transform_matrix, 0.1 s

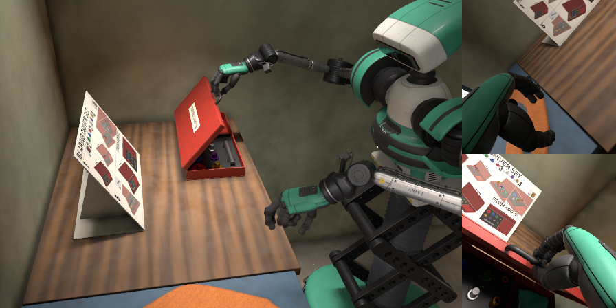R 554 -409 220, 41 1 -91, 91 1 41, 0, tips 14 44 123, 23 57 125, 6 56 124, -10 42 56, -22 42 51. L 488 265 167, 16 -5 -99, -94 30 -17, 54, tips 15 -12 124, 24 -81 125, 6 -81 125, -10 -40 66, -22 -39 59. Base. Camera 758 988 810, -15 -84 -51, -99 16 3
right matrix: -0.014 0.911 0.411 0.554 1.000 0.012 0.006 -0.409 0.000 0.411 -0.911 0.220; gripper: 0.000; thumb: 0.014 0.044 0.123; index: 0.023 0.057 0.125; middle: 0.006 0.056 0.124; ring: -0.010 0.042 0.056; little: -0.022 0.042 0.051
left matrix: -0.302 -0.939 0.162 0.488 -0.953 0.298 -0.051 0.265 -0.001 -0.170 -0.985 0.167; gripper: 0.054; thumb: 0.015 -0.012 0.124; index: 0.024 -0.081 0.125; middle: 0.006 -0.081 0.125; ring: -0.010 -0.040 0.066; little: -0.022 -0.039 0.059
base: 0.000 0.000 0.000

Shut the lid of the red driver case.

right matrix: -0.013 0.884 0.467 0.517 1.000 0.012 0.005 -0.408 -0.001 0.467 -0.884 0.188; thumb: 0.016 0.056 0.118; index: 0.022 0.050 0.123; middle: 0.005 0.050 0.122; ring: -0.010 0.042 0.057; little: -0.021 0.041 0.052
left matrix: -0.300 -0.939 0.166 0.486 -0.954 0.295 -0.053 0.266 0.001 -0.174 -0.985 0.168; little: -0.021 -0.039 0.059
